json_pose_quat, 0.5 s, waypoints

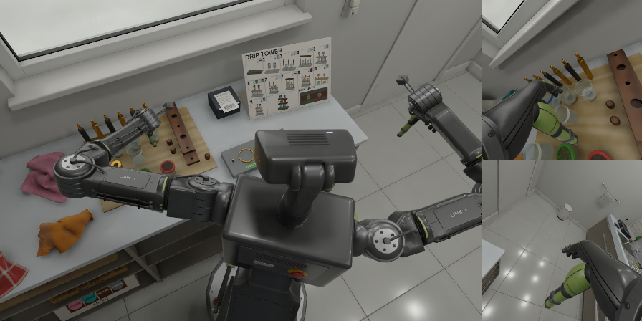R 489 -372 1135, -1 1 -100, 58 -82 -1, 96, tips 15 -12 123, 21 106 124, 4 106 125, -13 107 122, -28 104 102. L 343 565 964, 1 0 -100, -46 -89 0, 94, tips 15 8 124, 23 -101 126, 7 -101 125, -10 -40 66, -21 -39 60. Base. Camera -262 68 1941, 51 10 -85, 23 -97 3
{"right": {"position": [0.489, -0.372, 1.135], "rotation": [0.003, -0.953, -0.303, 0.002], "gripper": 0.096, "thumb": [0.015, -0.012, 0.123], "index": [0.021, 0.106, 0.124], "middle": [0.004, 0.106, 0.125], "ring": [-0.013, 0.107, 0.122], "little": [-0.028, 0.104, 0.102]}, "left": {"position": [0.343, 0.565, 0.964], "rotation": [0.001, -0.971, 0.239, -0.002], "gripper": 0.094, "thumb": [0.015, 0.008, 0.124], "index": [0.023, -0.101, 0.126], "middle": [0.007, -0.101, 0.125], "ring": [-0.010, -0.040, 0.066], "little": [-0.021, -0.039, 0.060]}, "base": [0.000, 0.000, 0.000]}

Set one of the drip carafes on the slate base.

{"left": {"position": [0.312, 0.618, 0.964], "rotation": [-0.001, -0.999, 0.044, -0.001], "thumb": [0.015, 0.007, 0.124], "middle": [0.006, -0.101, 0.125], "ring": [-0.010, -0.041, 0.067]}}
